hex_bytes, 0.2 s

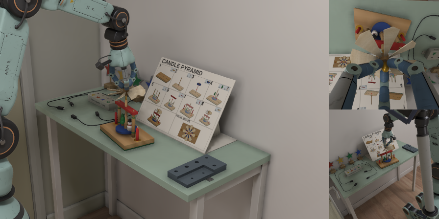R -125 521 1502, 12 97 20, -24 -17 96, 10, tips 0 -11 146, 12 8 147, -12 8 146. Base. Camera 724, 1 38 93, 100 -2 0

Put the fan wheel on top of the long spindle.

8137EB840800800800FFF8008008007FB7E67EC800800800800800800
